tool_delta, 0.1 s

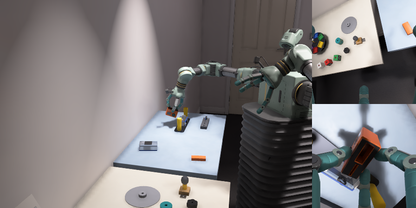R 100 569 1781, -31 95 8, 1 -7 100, 36, tips 0 -29 146, 20 13 145, -21 13 145. L 358 306 1131, -77 63 4, 7 2 100, 142, tips 0 82 147, 71 -41 147, -71 -41 147. Base. Camera 1483, 0 29 96, 100 1 0

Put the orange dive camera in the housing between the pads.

R491500493503491473485t500507498i497496498m504496498 L500500500500500500500 B500500500
